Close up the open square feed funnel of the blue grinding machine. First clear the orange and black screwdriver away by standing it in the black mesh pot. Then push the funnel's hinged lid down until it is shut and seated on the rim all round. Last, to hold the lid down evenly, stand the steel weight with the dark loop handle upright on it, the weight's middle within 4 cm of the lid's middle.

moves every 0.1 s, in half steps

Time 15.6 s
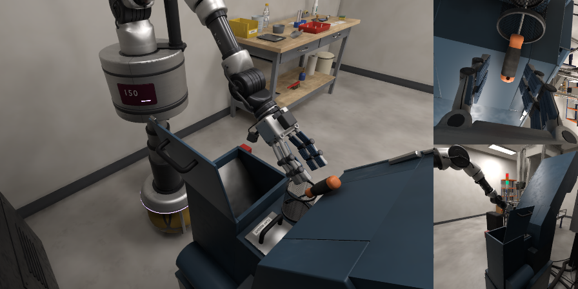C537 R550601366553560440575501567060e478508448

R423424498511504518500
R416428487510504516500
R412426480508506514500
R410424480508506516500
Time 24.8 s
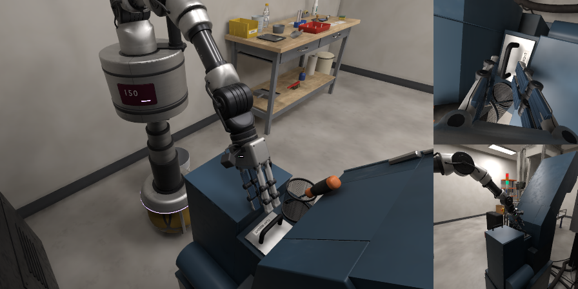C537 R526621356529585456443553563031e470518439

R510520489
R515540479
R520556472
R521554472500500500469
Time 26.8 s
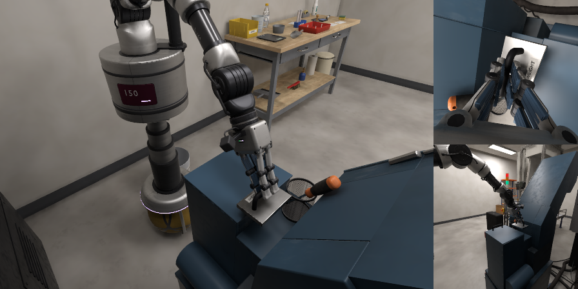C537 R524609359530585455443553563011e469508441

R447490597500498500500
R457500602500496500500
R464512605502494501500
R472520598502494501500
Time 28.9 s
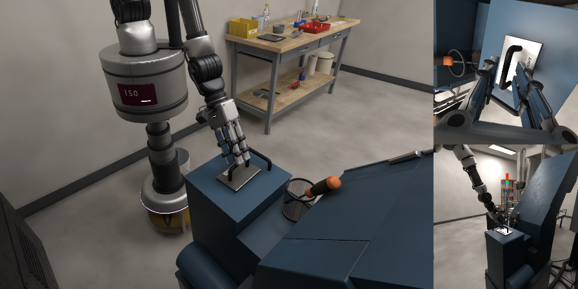C537 R510612393532585457440553560035e467487451

R477418531500500500540
R481410524500500500537
R485410521
R488422516
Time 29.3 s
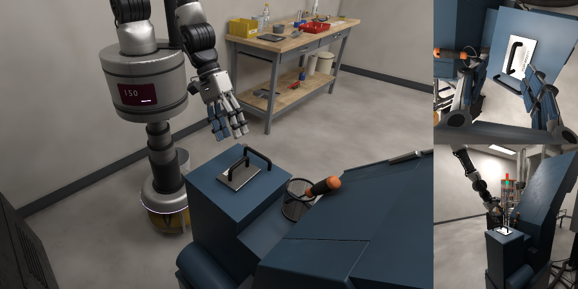C537 R506594398532584457440553560069e460472459

R493440512
R495468505
R500488500
hold
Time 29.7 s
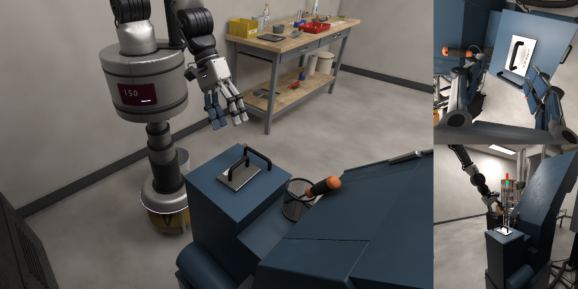C537 R505588399532585457440553560075e457467464

hold
hold
hold
hold
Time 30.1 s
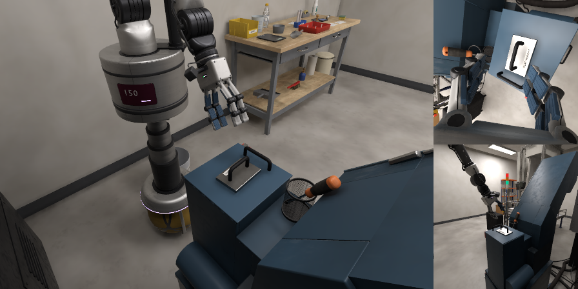C537 R505588399532585457440553560075e457467464

hold
hold
hold
hold
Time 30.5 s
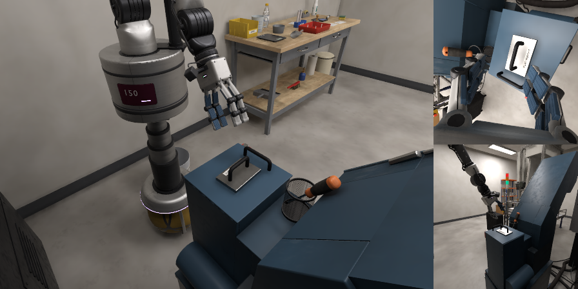C537 R505588399532585457440553560075e457467464

done
